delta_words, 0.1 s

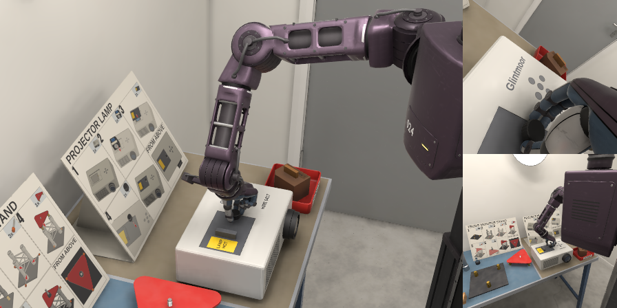R 27 1003 1221, 0 100 0, 50 0 86, 22, tips 13 22 105, 20 56 106, 5 56 105, -8 33 56, -18 33 50. Base. Camera 1926, 1 57 82, 100 -2 0

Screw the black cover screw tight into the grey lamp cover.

R down 1 cw 9 close 14t501515496i498493498m500494498r500501499l500500500
